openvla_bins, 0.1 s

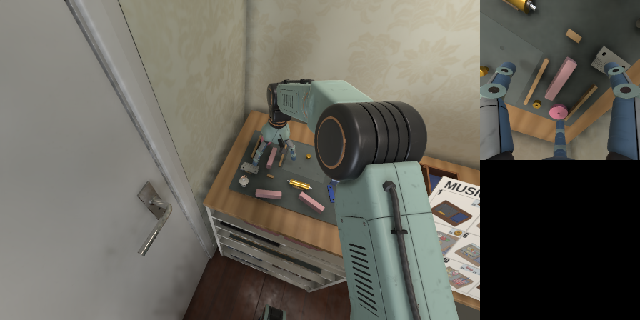R 118 -34 811, 0 57 82, -94 -29 20, 142, tips 0 -82 147, 70 41 147, -71 41 147. Base. Camera 699, 0 -58 -82

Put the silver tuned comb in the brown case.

127 128 126 128 127 127 255 128 128 128 128 128 128 128 128 128 128 128 128
